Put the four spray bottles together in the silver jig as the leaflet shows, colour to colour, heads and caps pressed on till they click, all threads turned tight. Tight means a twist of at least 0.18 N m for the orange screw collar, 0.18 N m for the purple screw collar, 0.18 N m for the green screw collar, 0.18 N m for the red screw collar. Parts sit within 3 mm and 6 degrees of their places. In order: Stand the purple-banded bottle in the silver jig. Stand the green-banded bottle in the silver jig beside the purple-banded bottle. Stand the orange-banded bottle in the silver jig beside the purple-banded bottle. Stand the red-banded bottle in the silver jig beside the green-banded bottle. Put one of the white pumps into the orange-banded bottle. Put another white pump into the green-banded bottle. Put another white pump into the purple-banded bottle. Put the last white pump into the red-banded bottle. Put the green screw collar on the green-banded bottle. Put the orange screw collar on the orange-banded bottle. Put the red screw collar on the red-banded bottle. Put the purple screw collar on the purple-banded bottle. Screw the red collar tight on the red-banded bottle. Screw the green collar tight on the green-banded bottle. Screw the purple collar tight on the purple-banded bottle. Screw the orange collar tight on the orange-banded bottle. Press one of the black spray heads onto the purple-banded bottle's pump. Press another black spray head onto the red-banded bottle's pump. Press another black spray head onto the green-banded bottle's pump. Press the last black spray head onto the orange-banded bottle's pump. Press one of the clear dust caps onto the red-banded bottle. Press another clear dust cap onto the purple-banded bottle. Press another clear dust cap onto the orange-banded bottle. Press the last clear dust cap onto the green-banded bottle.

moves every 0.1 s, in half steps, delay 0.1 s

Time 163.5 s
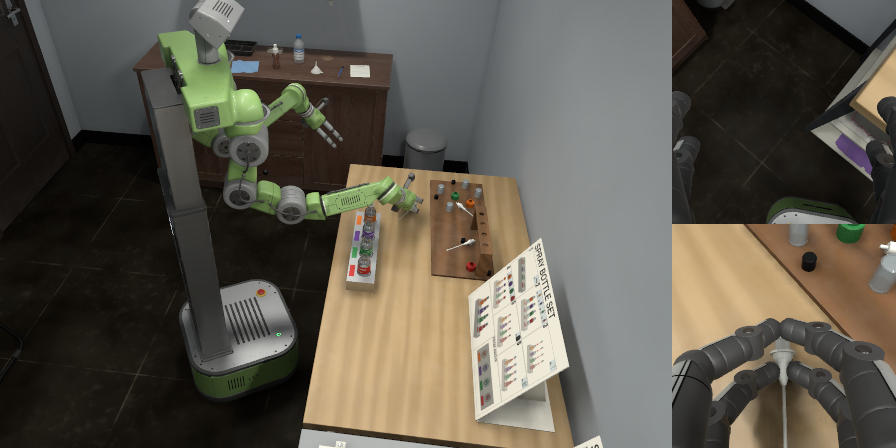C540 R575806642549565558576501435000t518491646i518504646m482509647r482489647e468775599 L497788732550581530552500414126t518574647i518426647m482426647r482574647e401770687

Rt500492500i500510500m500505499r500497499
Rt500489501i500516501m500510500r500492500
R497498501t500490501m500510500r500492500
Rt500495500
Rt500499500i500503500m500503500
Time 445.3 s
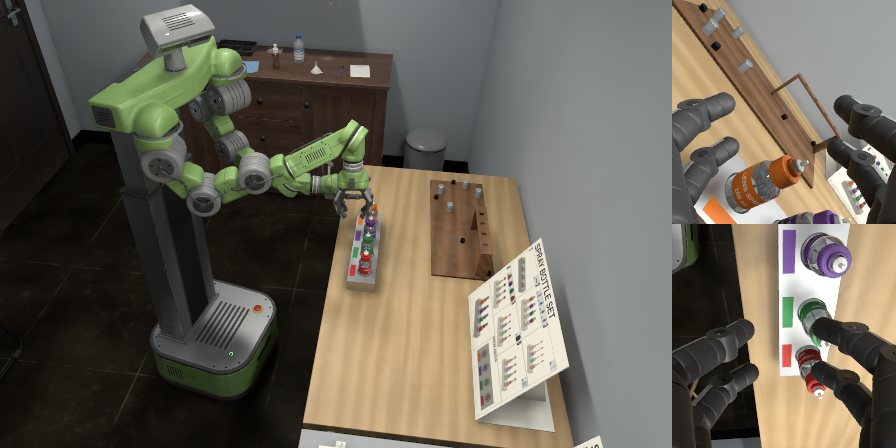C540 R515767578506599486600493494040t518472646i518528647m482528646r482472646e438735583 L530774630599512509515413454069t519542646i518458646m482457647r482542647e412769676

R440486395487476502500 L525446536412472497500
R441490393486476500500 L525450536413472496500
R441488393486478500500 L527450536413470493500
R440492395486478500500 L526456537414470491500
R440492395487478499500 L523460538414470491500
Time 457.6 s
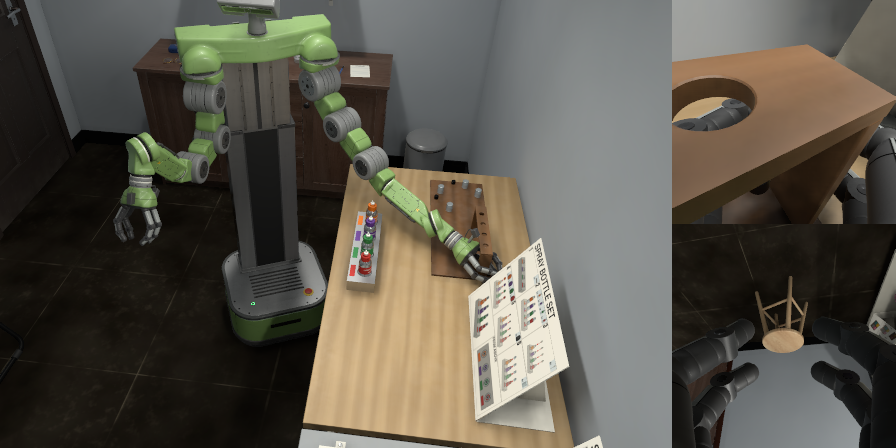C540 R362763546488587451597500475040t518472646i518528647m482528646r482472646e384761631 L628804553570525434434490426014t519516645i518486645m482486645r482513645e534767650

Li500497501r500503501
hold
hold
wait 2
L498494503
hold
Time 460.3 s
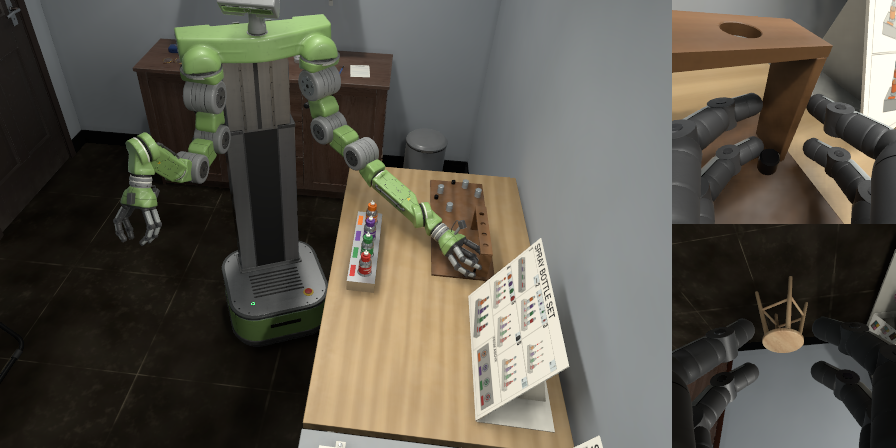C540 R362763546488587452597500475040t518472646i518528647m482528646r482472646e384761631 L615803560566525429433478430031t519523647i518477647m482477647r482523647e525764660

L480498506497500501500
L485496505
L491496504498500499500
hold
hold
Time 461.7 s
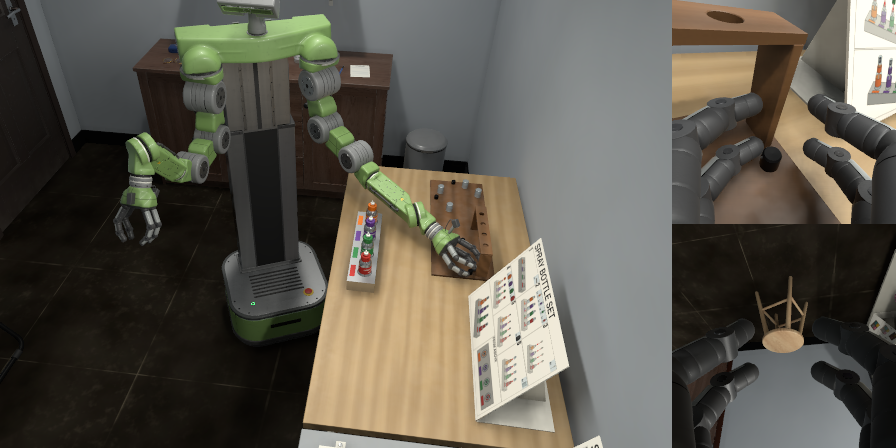C540 R362763546488587452597500475040t518472646i518528647m482528646r482472646e384761631 L612803560566524429433477430031t519524647i518477647m482477647r482523647e522768662

hold
hold
L500500504505502496500t500499500i500501500m500501500r500499500
L500504507510504492500t500497500i500503500m500503500r500497500
L499504509512504491500t500497499i500505498m500506498r500495498
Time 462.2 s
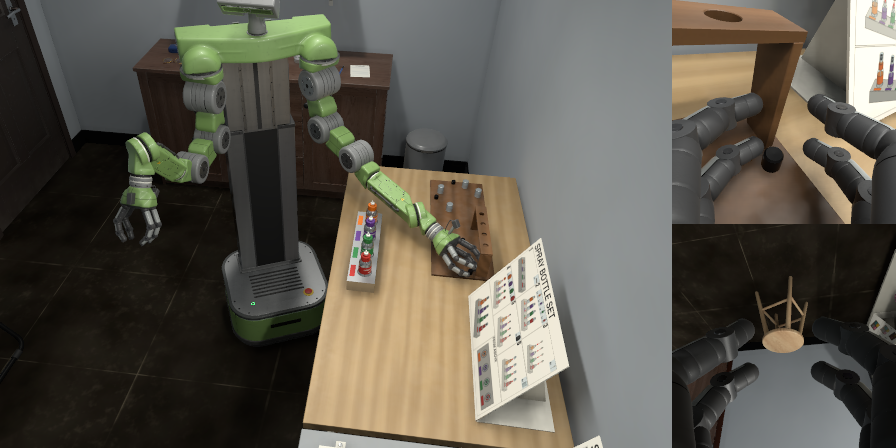C540 R362763546488587452597500475040t518472646i518528647m482528646r482472646e384761631 L612804561566524429431482430029t519523647i518478647m482477647r482522647e522767662

L500504507512504491500t500494498i500510497m500511497r500490497
L501502506509504494500t500497500i500502500m500502500r500498500
L502500504505502496500t500498500i500502500m500502500r500498500
Lt500501501i500498501m500499501r500502501
L501500503501500498500
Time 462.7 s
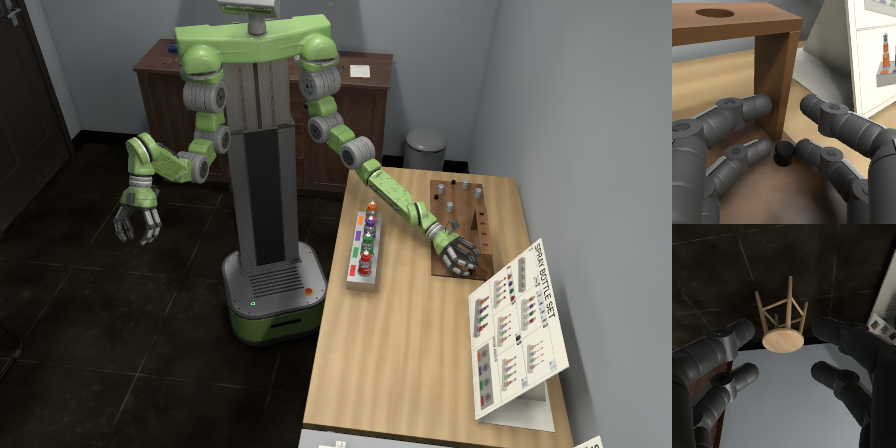C540 R362763546488587452597500475040t518472646i518528647m482528646r482472646e384761631 L613804561565526429428491431019t519518646i518483646m482484646r482517646e523764661

Lt500497499i500504499m500505498r500495499
Lt500499501i500500501m500501501r500500501
Lt500496501i500503501m500502501r500497501
Lm500497501r500502501
Lt500497499i500503499m500504499r500496499
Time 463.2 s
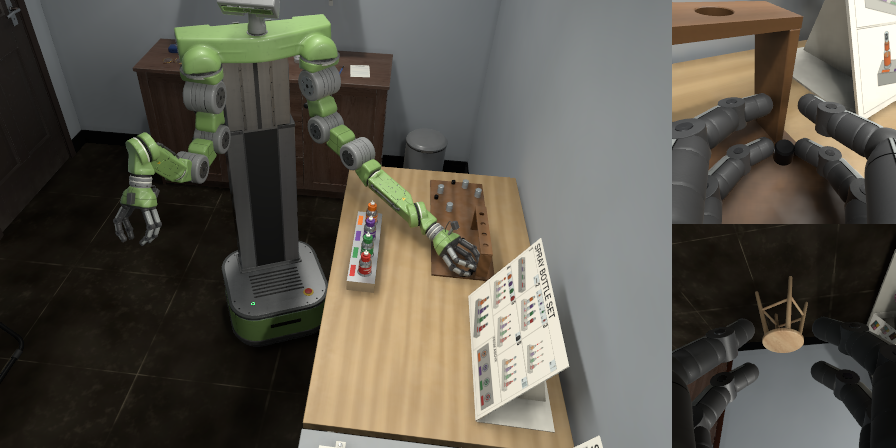C540 R362763546488587451597500475040t518472646i518528647m482528646r482472646e384761631 L613805561566526429428491431016t519516647i518485646m482485647r482516647e523765661

Lt500496498i500507497m500509497r500491497
Lt500491496i500513495m500515495r500485495
Lm500514495r500486495
hold
Lt500506503i500493503m500499500r500500501
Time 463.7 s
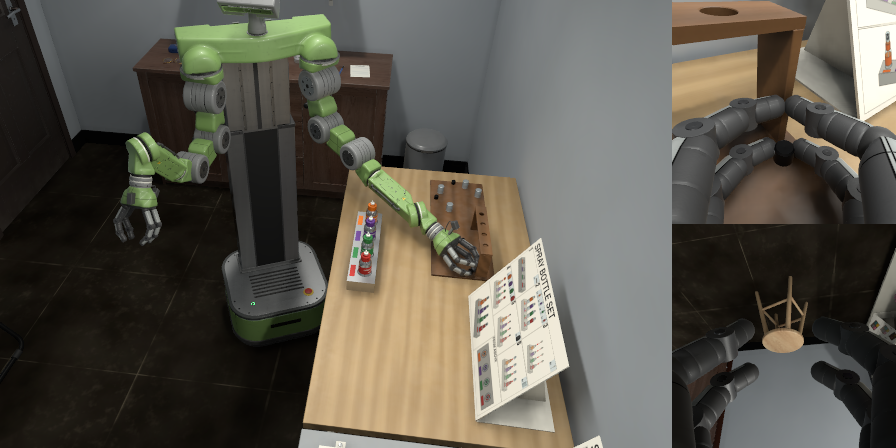C540 R362763546488587451597500475040t518472646i518528647m482528646r482472646e384761631 L613805562566526429429491431000t519507643i518493644m482487646r482514646e523765662

Li500491504m500499501
Li500490504r500499500
Li500497501
Lr500497499
Li500502499
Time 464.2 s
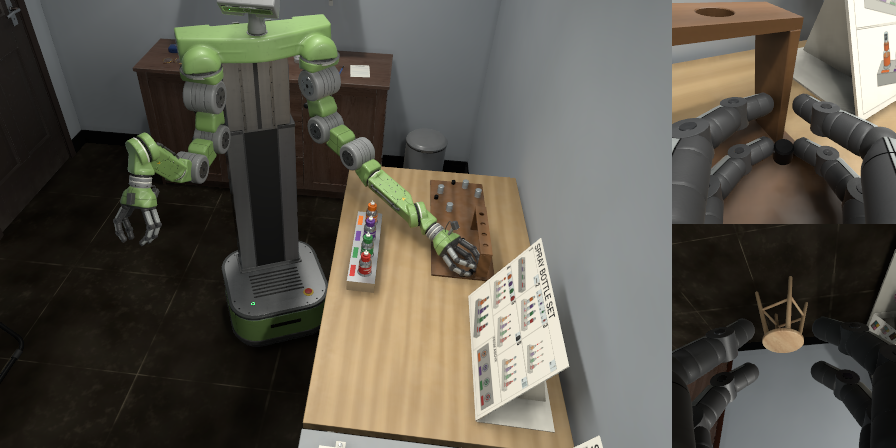C540 R362763546488587452597500475040t518472646i518528647m482528646r482472646e384761631 L613805561566526429428491431012t519513646i518485647m482485647r482515647e523765661

L498498503
Re501498498 L497496505500502500500m500502499r500497499e497510505
L495494509i500501500m500503499e495508509
L490490513e490504513
L486490519500502500500t500498500i500502500m500502499r500498499e487506518
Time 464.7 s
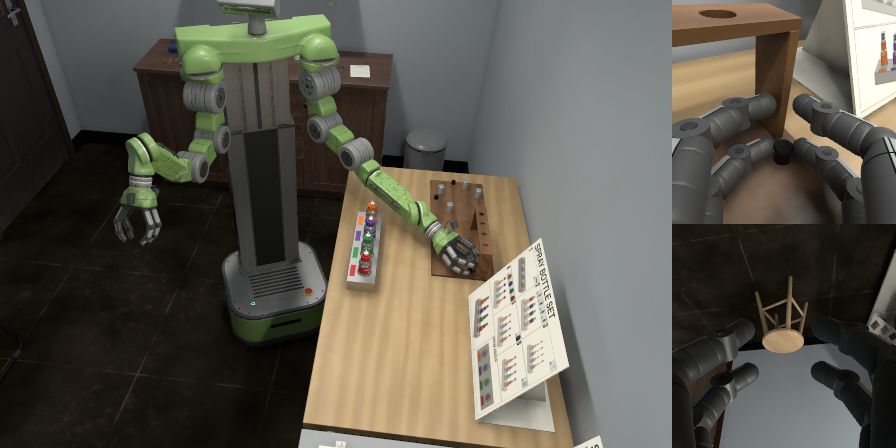C540 R362763545488587452597500475040t518472646i518528647m482528646r482472646e384761631 L612804562565526428428491431011t519513646i518487647m482485647r482514647e522766663

L482488529500504500500t500497499i500504499m500506498r500494498
L479486538500504500500t500494498i500509497m500511496r500489496
L474486543500506500500t500493497i500511495m500514494r500486494
L471488548498506499500m500514494r500486494
L468494551498506499500i500506497m500514494
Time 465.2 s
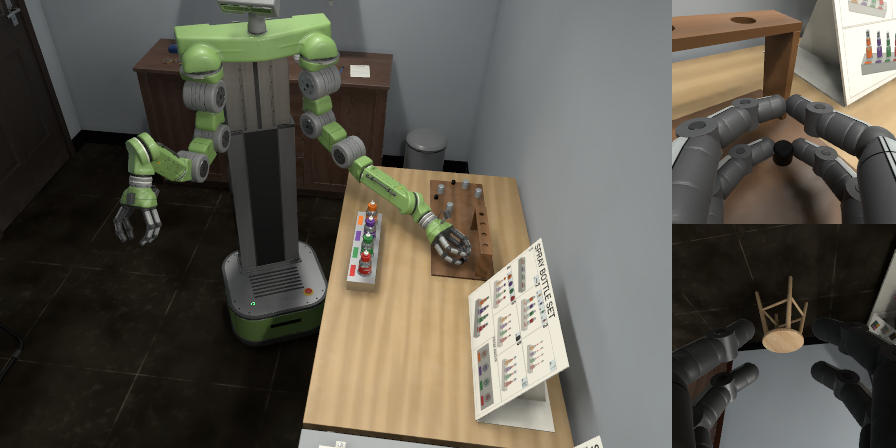C540 R362763546488587452597500475040t518472646i518528647m482528646r482472646e384760632 L605801573562526426425491435000t519507645i518495644m482487646r482513646e513771674

L466498552500506500500t500503501i500497501m500505498r500495498
L466502552500506500500
L467506553498506499500
L474506543498504499500t500497499i500503499m500510496r500490496
L482508529500502500500t500494497i500507496m500514494r500485494
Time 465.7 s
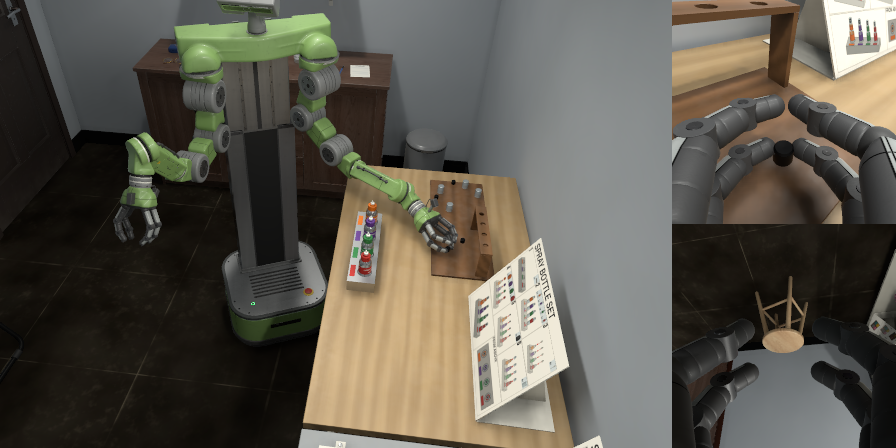C540 R362763546488587452597500475040t518472646i518528647m482528646r482472646e384760632 L596802586558526423422491438001t519510645i518493644m482487646r482514646e503778687

L491510515i500507497m500514495
L496512507
L498508503t500503502i500497502m500505499r500495499
L499506502i500496502
Lt500505501i500493502m500502499r500498499
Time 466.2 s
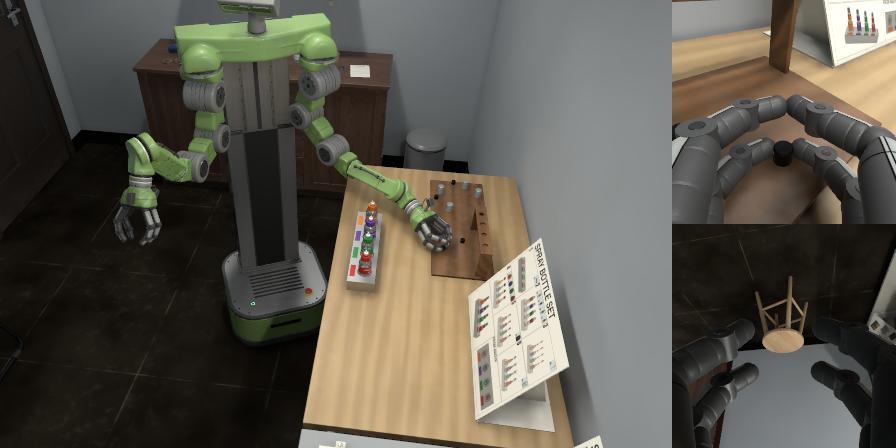C540 R362763545488587452597500475040t518472646i518528647m482528646r482472646e384760632 L595804588558526423422491439000t519509645i518493644m482486647r482514647e502779688

Lt500510501i500488502m500495500r500504499
Lt500513501i500486502m500491500r500509500
Li500489501m500491500r500510500
Lr500507500
Lr500503500
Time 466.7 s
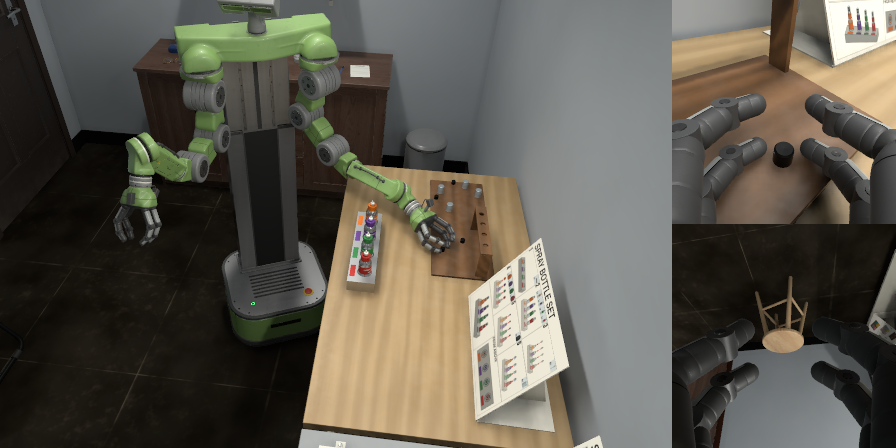C540 R362763546488587452597500475040t518472646i518528647m482528646r482472646e384760632 L595804588558526423422491439030t519523647i518478647m482477647r482523647e502779688

hold
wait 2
R499494502 L501494503
R499482502e499486497 L501482503e500490500
R501466503e499472497 L499468502e500476500
R501456503e500462496 L499456502e500466500
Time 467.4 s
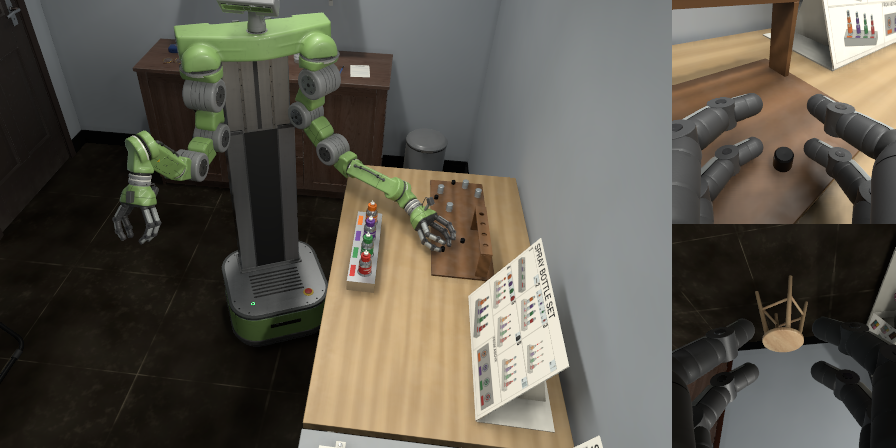C540 R362761545488587451597500475040t518472646i518528647m482528646r482472646e384759631 L595802588558526423422491439031t519523647i518477647m482476647r482524647e502778688

R501458503e499462497 L499458502e500464500
R499464502e500464500 L501464503e501464498
R499464502e500464500 L499464502e501462498
R501462503e500464500 L499462502e501462498
R501462503e500464500 L499462502e501464498
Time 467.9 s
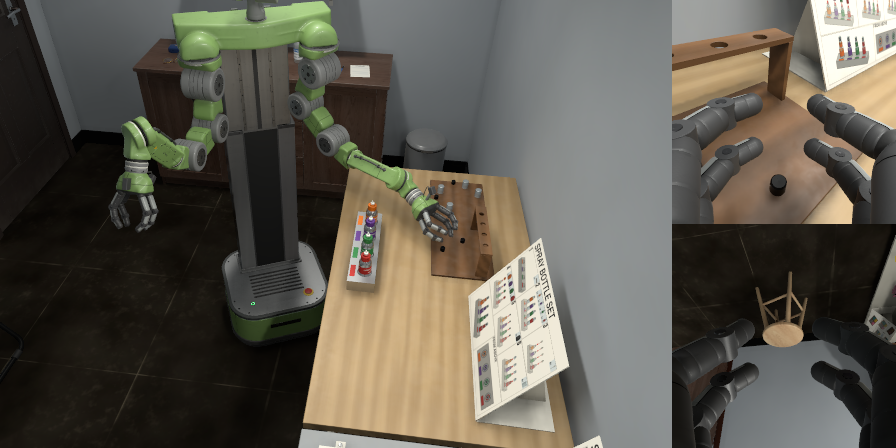C540 R362749545488587451597500475040t518472646i518528647m482528646r482472646e384747631 L595790588558526423422491439031t519523647i518477647m482476647r482524647e502766688

R500464504e500466500 L501464503e501464498
R498466503e500466500 L501466503e501464498
R499474502e501472503 L501476503e503468499
Re501486503 Le503482499
L499496502
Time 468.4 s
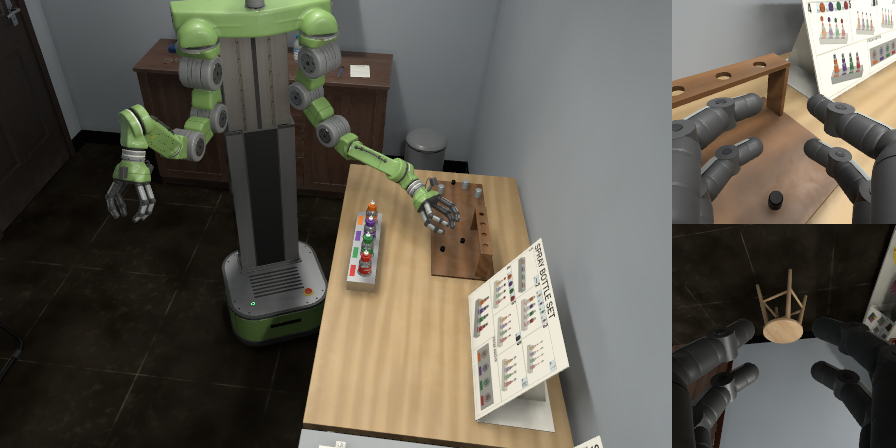C540 R362742546488587452597500475040t518472646i518528647m482528646r482472646e384739631 L595783588558526423422491439031t519523647i518477647m482476647r482524647e502758688

hold
hold
hold
L501500503502506497500m500501500r500499500
L501502503507512493500
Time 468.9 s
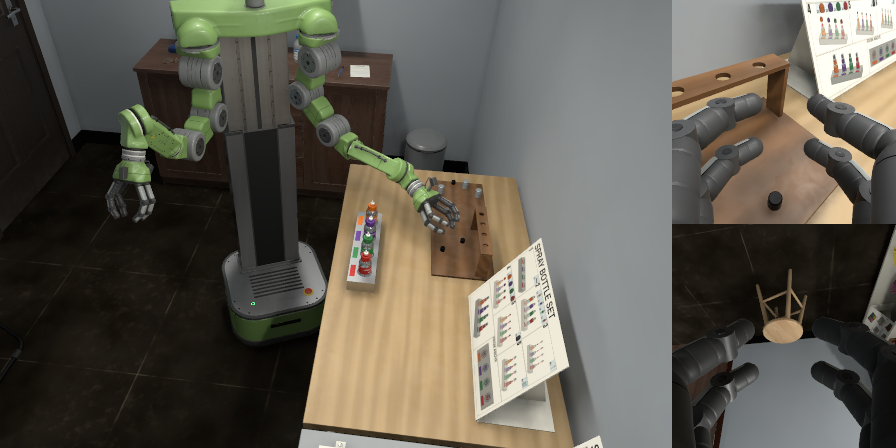C540 R362742545488587452597500475040t518472646i518528647m482528646r482472646e384739631 L595783588557526422420493440031t519523647i518477647m482476647r482524647e502759688

L503502502513520487500
L503504502516530482500
L504504500523542474500
L506506501529550468500
L506506501531554465500
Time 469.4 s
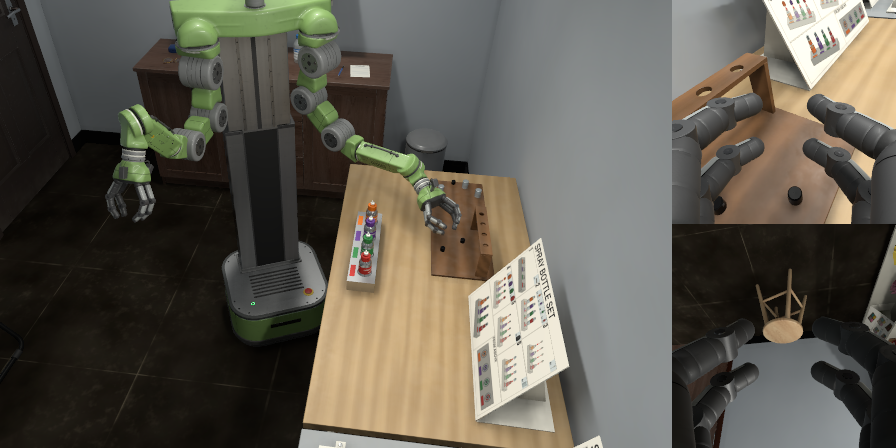C540 R362742545488587452597500475040t518472646i518528647m482528646r482472646e384739631 L595785587536532413407520469031t519523647i518477647m482477647r482523647e509762686

L506508501534558464500
L507508500535558463500
L507508500535558463500
L506508499537558464500
L504506498537556464500
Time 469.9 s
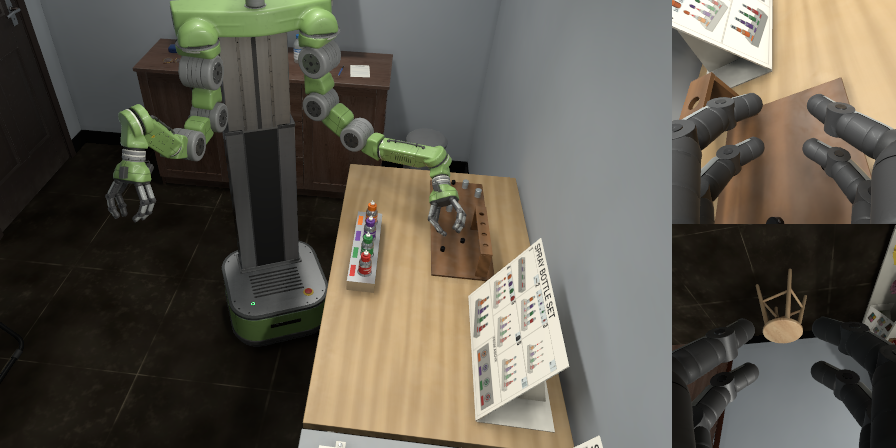C540 R362742546488587451597500475040t518472646i518528647m482528646r482472646e384739631 L596788587506550414417550523031t519523647i518477647m482477647r482523647e523757680

L504506498537556464500
L503508499537558464500
L502508497535558463500
L500508496534556464500
L500508496535556463500
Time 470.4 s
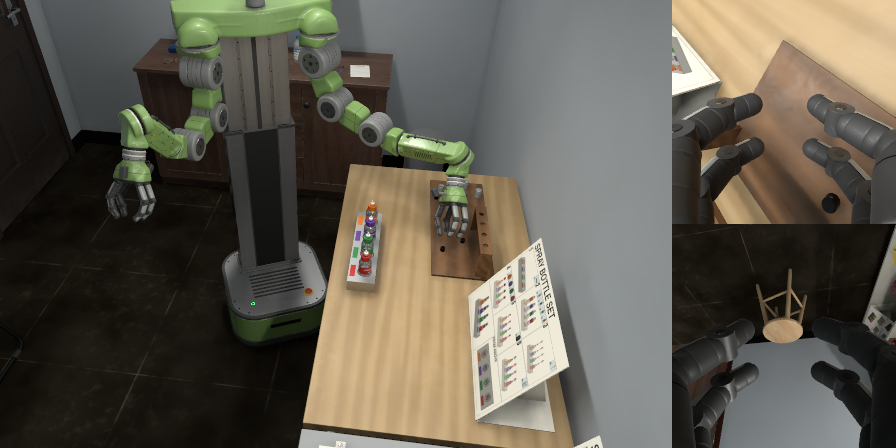C540 R362742546488587451597500475040t518472646i518528647m482528646r482472646e384739631 L596792586487579440470554579031t519523647i518477647m482477647r482523647e540742666

L500508496535556463500
L498510496535556463500
L498510496535556463500
L498510496535554463500
L498510496532550463500
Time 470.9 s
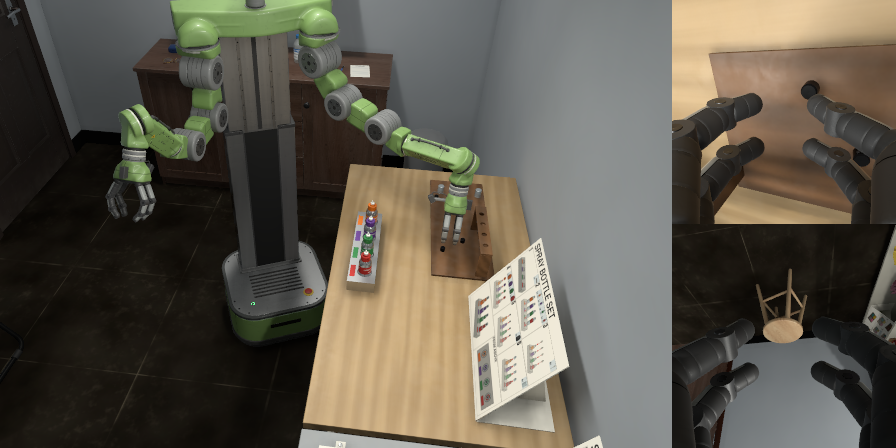C540 R362742545488587451597500475040t518472646i518528647m482528646r482472646e384739632 L597796586496597475533525591031t519523647i518477647m482477647r482523647e542733653

L498510496526544469500
L498508499522534476500
L497504501515522483500
L497502501508514491500
L499500502503506495500
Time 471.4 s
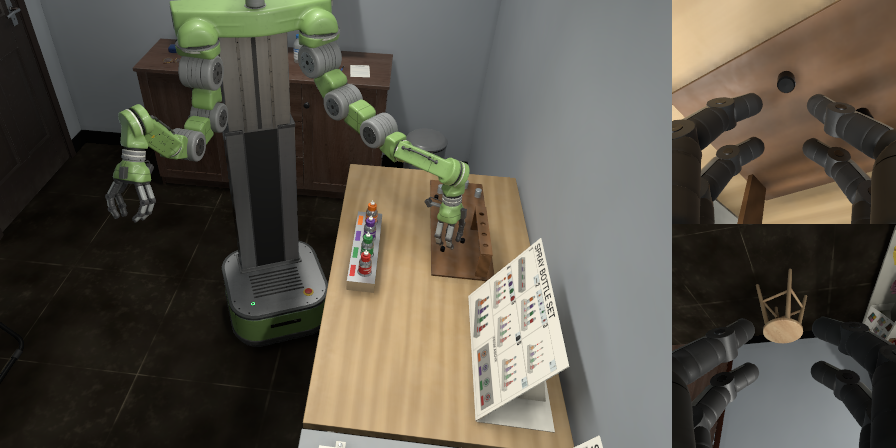C540 R362742545488587452597500475040t518472646i518528647m482528646r482472646e384739632 L597798585510599492561501579031t519523647i518477647m482477647r482523647e538733647

hold
L498498503500500500500
hold
L499500502
L498512503
L497524505
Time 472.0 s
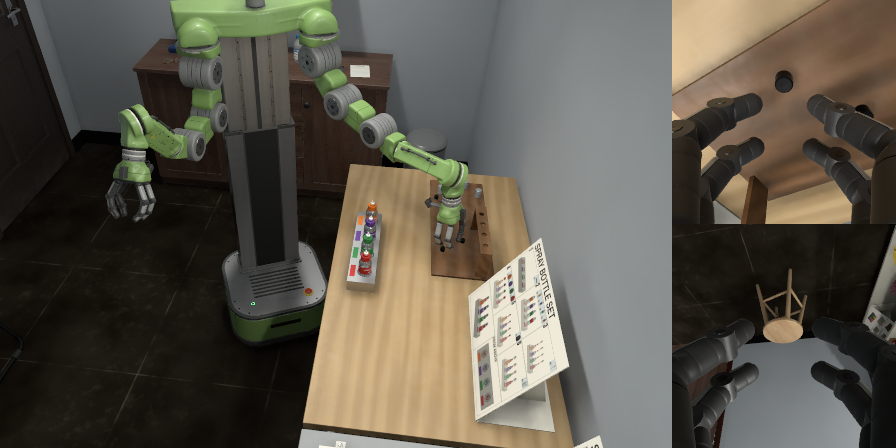C540 R362742546488587451597500475040t518472646i518528647m482528646r482472646e384739632 L597799585511599492561500579031t519523647i518477647m482477647r482523647e538733647

L498530503
L499528502
L498524503
L498518503
hold
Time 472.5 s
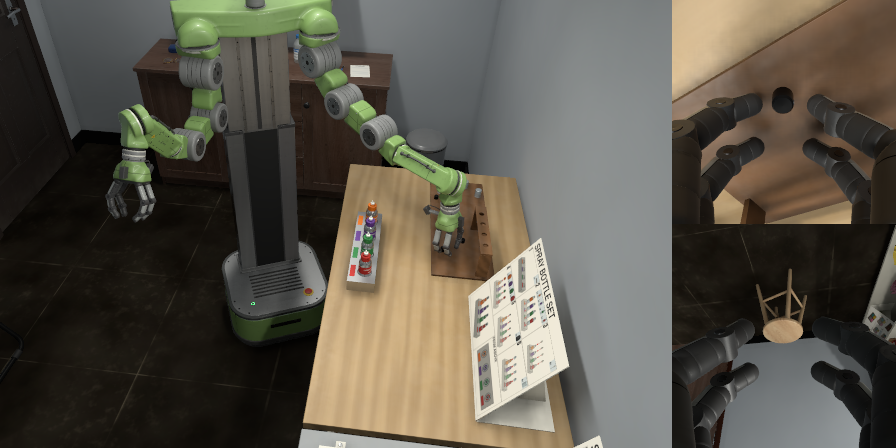C540 R362742545488587451597500475040t518472646i518528647m482528646r482472646e384739632 L597807586510599492561500579031t519523647i518477647m482477647r482523647e538735647

L496500502
hold
Lt500497500i500503500m500503500r500497500
L499498502t500495500i500505500m500505500r500495500
Lt500495500i500505500m500505500r500495500
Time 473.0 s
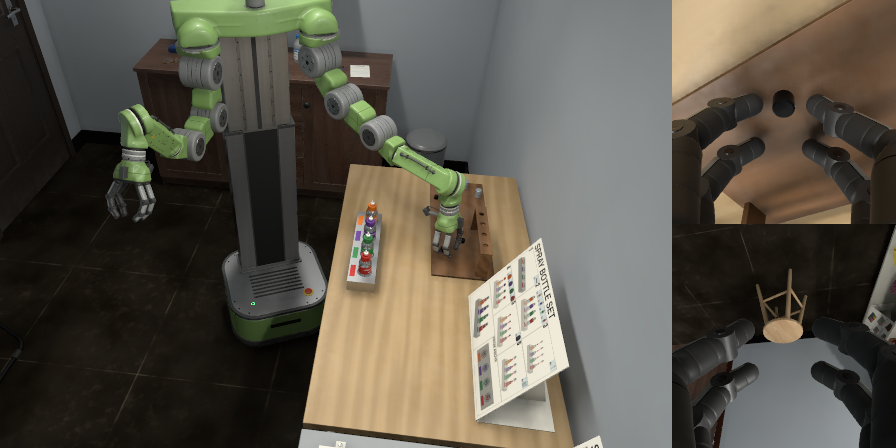C540 R362742546488587451597500475040t518472646i518528647m482528646r482472646e384739632 L597807586511599492561500579026t519521647i518479647m482480647r482521647e538735647

Lt500495500i500505500m500505500r500495500
Lt500495500i500505500m500505500r500495500
Lt500495500i500505500m500505500r500495500
Lt500495500i500505500m500505500r500495500
Lt500499500i500501500m500505500r500495500
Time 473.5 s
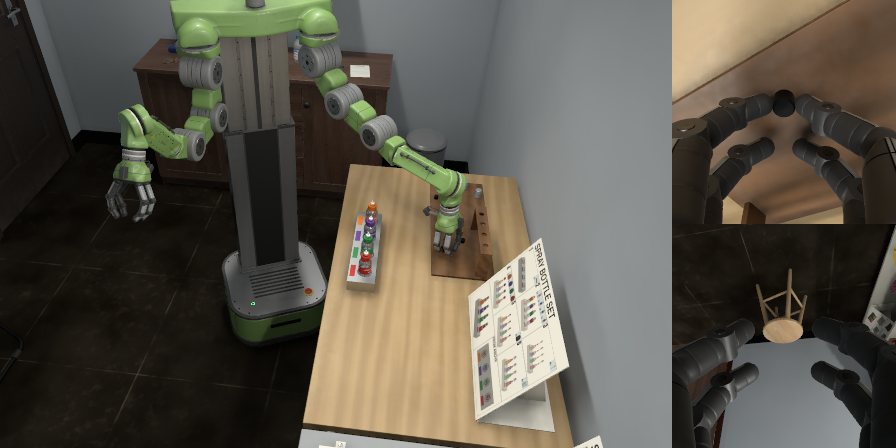C540 R362742546488587451597500475040t518472646i518528647m482528646r482472646e384739632 L597807585511599492561500579014t519514647i518485647m482487647r482513647e538735647

Lm500505500r500495500
Lm500505500r500495500
Lm500505500r500495500
Lt500498500i500502500m500503500r500497500
Lt500494498i500508497m500505497r500495497
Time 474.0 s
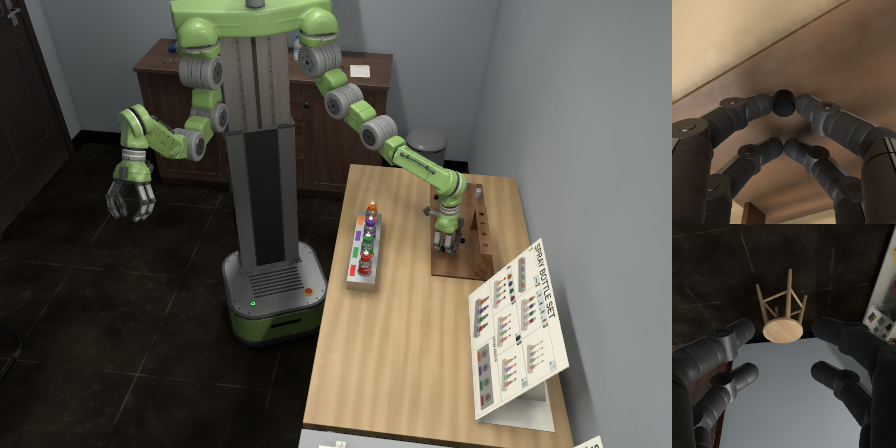C540 R362742546488587451597500475040t518472646i518528647m482528646r482472646e384739632 L597807586510599492561500579014t519514647i518485647m482493647r482507647e538735647

Lt500490496i500513495m500510494r500490494
Lt500489495i500517493m500513493r500486493
Lt500491496i500514494m500510495r500490495
Lt500495498i500509497m500505498r500494498
Lt500496498i500507497m500504498r500496498
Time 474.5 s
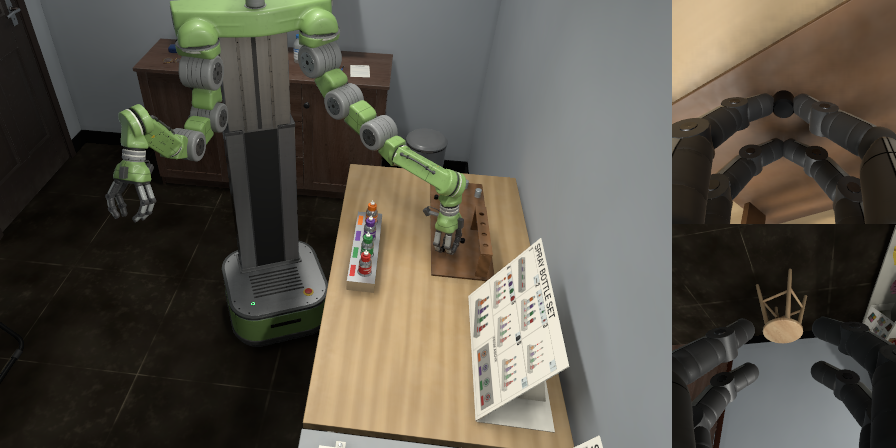C540 R362742545488587452597500475040t518472646i518528647m482528646r482472646e384739632 L597807586511599492561500579011t519513647i518486647m482494645r482506645e538735647

hold
hold
L498484503i500507498
L496468502
L489450503500504500500
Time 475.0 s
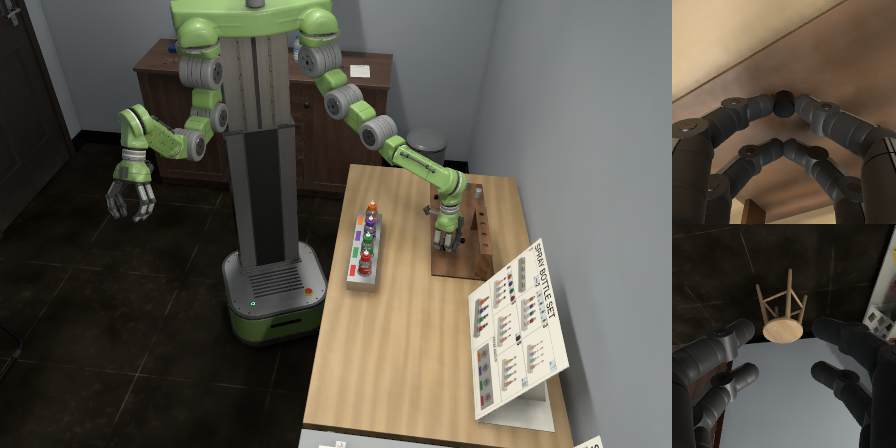C540 R362742545488587452597500475040t518472646i518528647m482528646r482472646e384739632 L597804586511599492561500579012t519513646i518486647m482494645r482506645e538735647

L474436505500508500500
L442434506500518500500t500494498i500509497m500506498r500494498
L413440507500528500500t500493498i500510496m500508497r500492497
L400444509500532500500t500492497i500512495m500509496r500491496
L396448509500534500500t500491496i500513494m500510495r500490495
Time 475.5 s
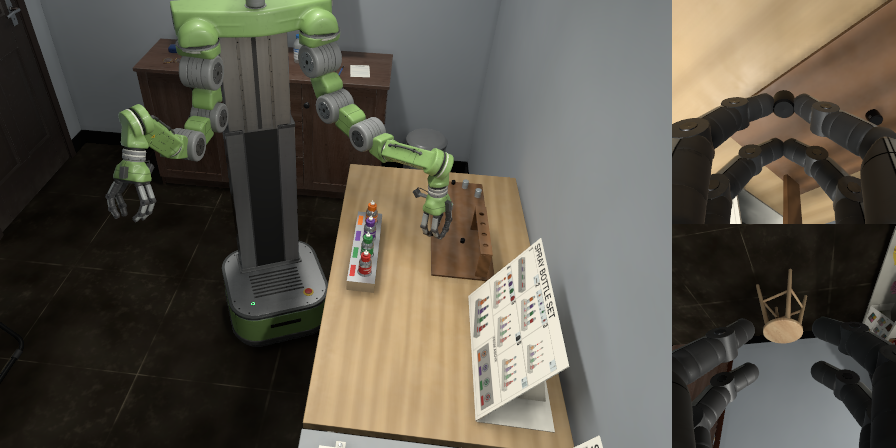C540 R362742546488587452597500475040t518472646i518528647m482528646r482472646e384739632 L580788587510599489575500566011t519513647i518486646m482494646r482506646e526741653

L394452507499536502500t500490496i500515494m500512494r500488494
L393456509501536503500t500489496e451510519
L393462509502536501500m500512494e452510517
L391466508502536501500e454506517
L391470508501536503500
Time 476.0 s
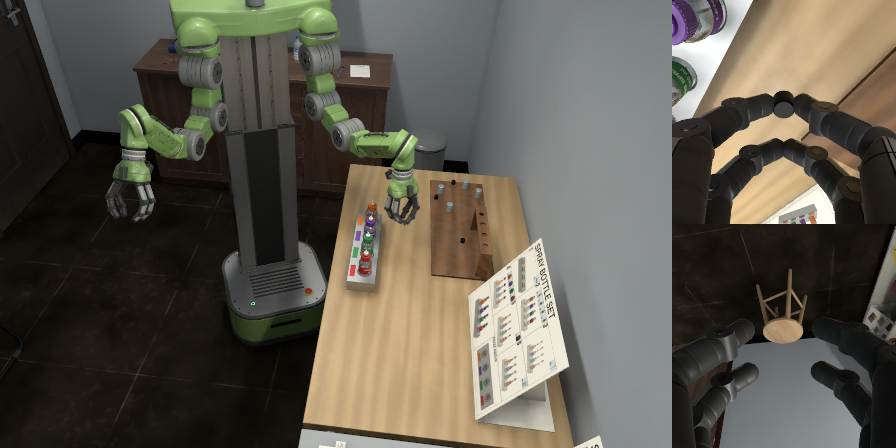C540 R362742545488587452597500475040t518472646i518528647m482528646r482472646e384739632 L551776589507599485592499538010t519513647i518486646m482494645r482506645e512745660

L396476509501536503500
L418484508501528503500
L447490505501518503500
L475496503501510503500
Lt500491496i500513495m500510495r500490495
